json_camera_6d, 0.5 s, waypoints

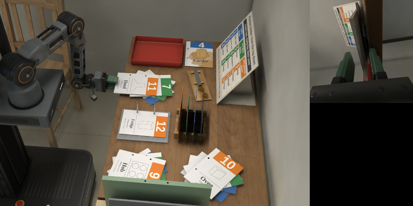R -196 -102 2089, 100 7 -6, 0 69 72, 32. Base. Camera 1464, 0 -69 -73
{"arm": {"position": [-0.196, -0.102, 2.089], "rotation": [-0.093, 0.719, -0.688, -0.005, 0.691, 0.723], "gripper": 0.032}, "base": [0.000, 0.000, 0.000]}

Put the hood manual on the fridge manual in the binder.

{"arm": {"position": [-0.192, -0.102, 2.089], "rotation": [-0.092, 0.726, -0.682, -0.009, 0.684, 0.730], "gripper": 0.000}, "base": [0.000, 0.000, 0.000]}
